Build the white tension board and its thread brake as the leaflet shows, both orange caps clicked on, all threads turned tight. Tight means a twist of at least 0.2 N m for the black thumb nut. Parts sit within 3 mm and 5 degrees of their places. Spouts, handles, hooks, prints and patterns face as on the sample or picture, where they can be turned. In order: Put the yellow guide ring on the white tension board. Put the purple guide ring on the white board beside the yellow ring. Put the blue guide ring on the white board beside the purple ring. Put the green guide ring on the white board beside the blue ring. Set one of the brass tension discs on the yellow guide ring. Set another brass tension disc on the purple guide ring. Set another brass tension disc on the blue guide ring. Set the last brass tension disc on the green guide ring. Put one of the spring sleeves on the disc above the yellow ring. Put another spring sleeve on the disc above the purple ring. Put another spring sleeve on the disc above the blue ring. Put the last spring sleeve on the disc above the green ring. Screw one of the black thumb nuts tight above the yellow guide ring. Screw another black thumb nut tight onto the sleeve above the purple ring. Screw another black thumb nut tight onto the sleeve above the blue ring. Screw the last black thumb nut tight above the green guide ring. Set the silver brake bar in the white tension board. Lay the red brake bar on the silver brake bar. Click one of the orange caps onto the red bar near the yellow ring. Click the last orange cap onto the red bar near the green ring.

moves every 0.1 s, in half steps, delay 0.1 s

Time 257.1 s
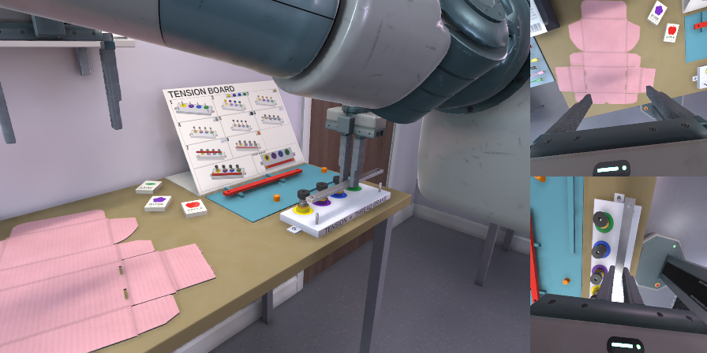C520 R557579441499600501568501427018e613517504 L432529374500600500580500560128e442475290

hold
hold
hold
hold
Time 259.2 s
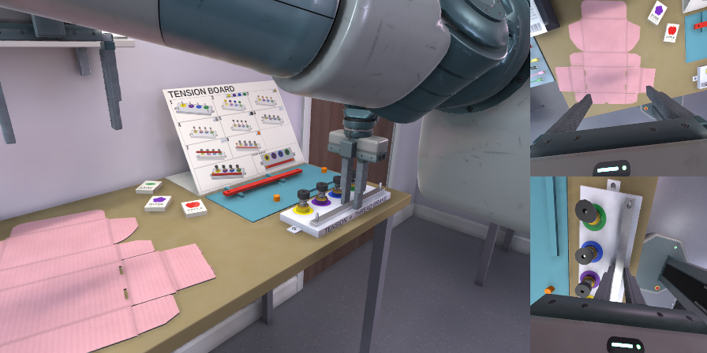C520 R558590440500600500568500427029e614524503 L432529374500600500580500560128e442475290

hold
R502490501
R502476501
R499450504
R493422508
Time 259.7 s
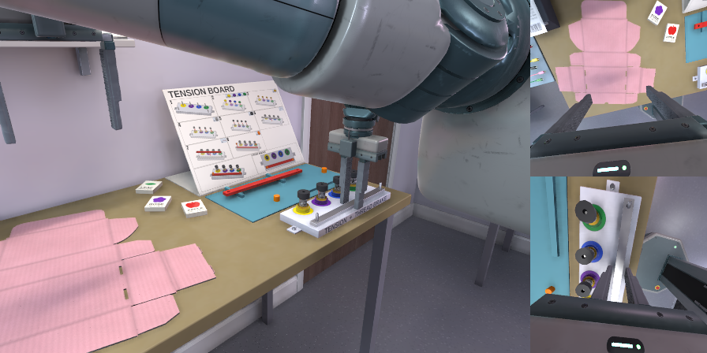C520 R558589440500600500568500427029e614523503 L432529374500600500580500560128e442475290

R474412524
R445422547e486432509
R418446569
R401468584500502500500
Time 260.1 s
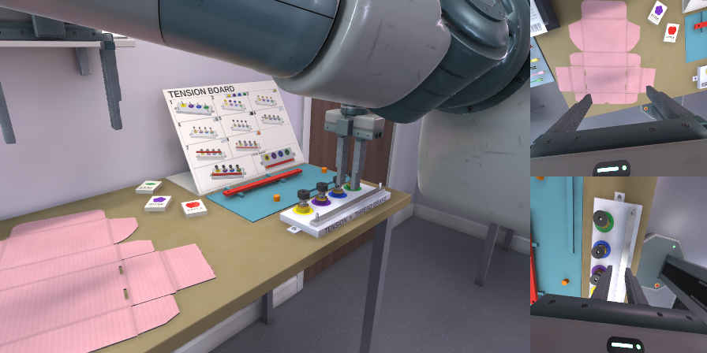C520 R554576443500600500568500427029e612514505 L432529374500600500580500560128e442475290

R394484590
R394492592
R392498591
R392502591501502503500
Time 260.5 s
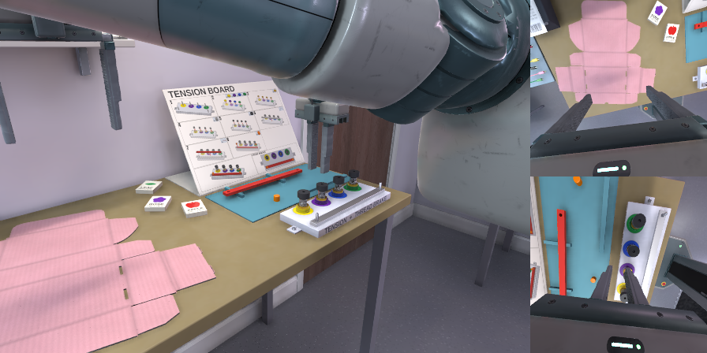C520 R537572457501600499567499426029e607510504 L432529374500600500580500560128e442475290

R392510591
R394518592
R402536586
R415556576
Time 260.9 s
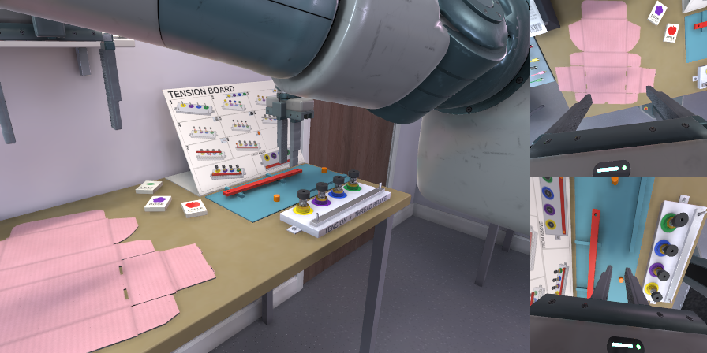C520 R518574472501600499567499426029e598509501 L432529374500600500580500560128e442475290

R437566557504502501500
R463564535
R485546516
hold
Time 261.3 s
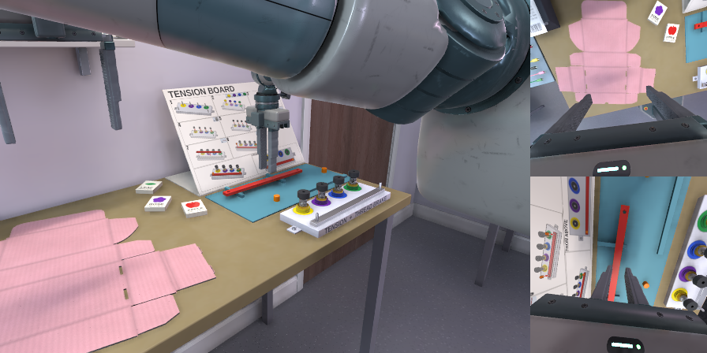C520 R506584483501600500566499425029e589514497 L432529374500600500580500560128e442475290

R502510501501500503500
hold
hold
hold
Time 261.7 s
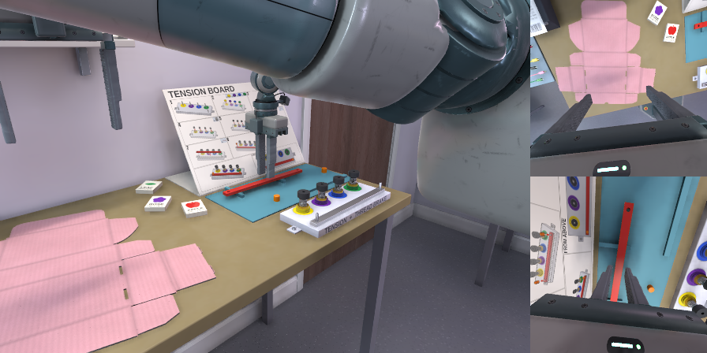C520 R505586483500600500566500425029e590515497 L432529374500600500580500560128e442475290

R503506499
R503516499
R503524499
R503526499
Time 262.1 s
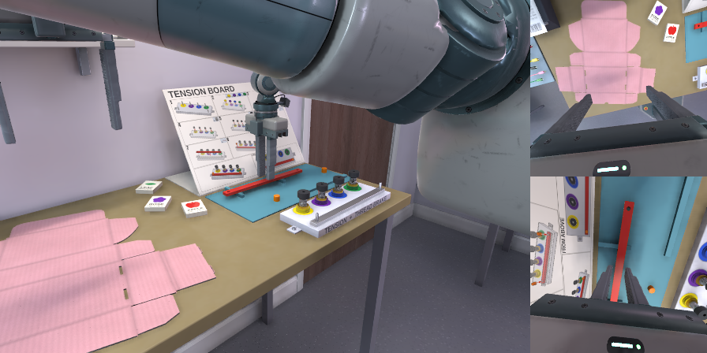C520 R505588483500600500566500425029e590516497 L432529374500600500580500560128e442475290

R503518499
hold
hold
R503500499500500500471
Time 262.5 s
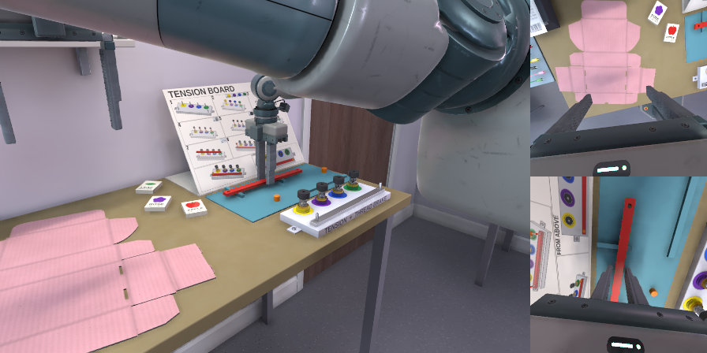C520 R505591483500600500566500425029e590518496 L432529374500600500580500560128e442475290

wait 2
R503498499
R503496499
R503484499
R505468498
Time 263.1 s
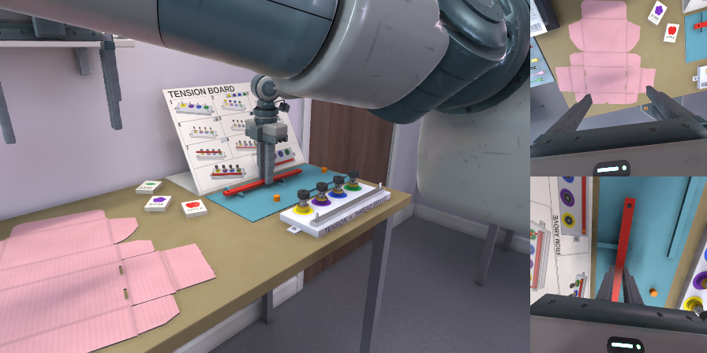C520 R505591483500600500566500425018e590518496 L432529374500600500580500560128e442475290

R511436494
R522412483
R547406462500498500500
R572420442
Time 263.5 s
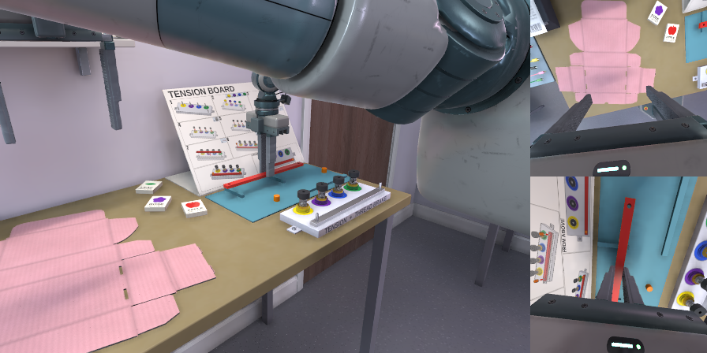C520 R506583482500600500566500425018e591514498 L432529374500600500580500560128e442475290

R595446425
R605468416
R609486412
R612494410498498499500e554500517
